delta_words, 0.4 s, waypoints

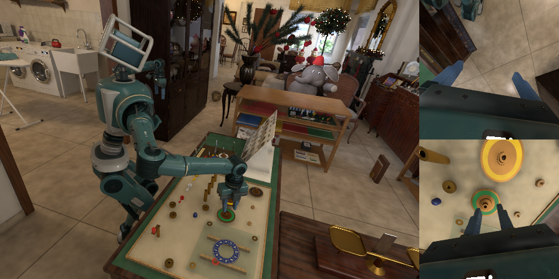R 138 651 645, 1 100 1, 95 -1 31, 34. L -307 472 1482, 0 100 -1, -53 0 84, 110. Base. Camera 714, 4 47 88, 100 -9 0

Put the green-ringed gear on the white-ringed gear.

R left 9 down 23 tipaway 0 L right 0 B500500500
